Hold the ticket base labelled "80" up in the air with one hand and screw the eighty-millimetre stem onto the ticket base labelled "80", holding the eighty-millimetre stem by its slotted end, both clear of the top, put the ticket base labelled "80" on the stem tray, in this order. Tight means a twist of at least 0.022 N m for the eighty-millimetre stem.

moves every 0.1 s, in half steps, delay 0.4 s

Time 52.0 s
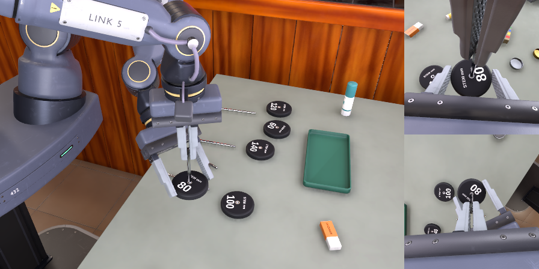C537 R491612379500600501400500499004e422522354 L492630377541565435416500446069e486540470

R498498499500612500500
R496498500500610500500
R496498500500612500500
R497498501500610500500
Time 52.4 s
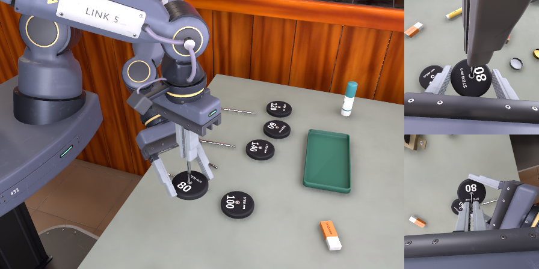C537 R491612379500600501432500573004e421520361 L492630377541565435416500446069e486540470

R498498499500614500500
R498498499500612500500
R496498499500610500500
R496498499500612500500e499504545
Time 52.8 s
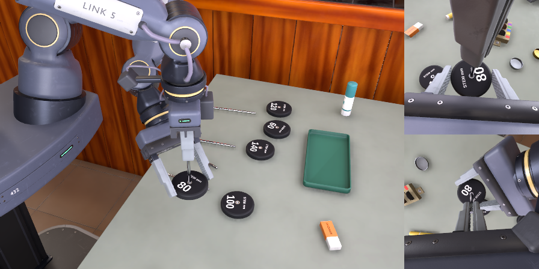C537 R491612379500600500508500600004e420519368 L492630377541565435416500447069e486540470

R497498501500612500500
R497498501500610500500
R498498499500610500500
R496498499500612500500
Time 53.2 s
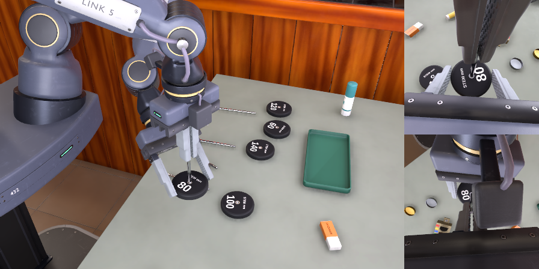C537 R491612379500600500580500560004e420519376 L492630377541565435416500446069e486540470

R496496499498612499500
R498496499498604499510
R498498499500566500500 L497498501
hold
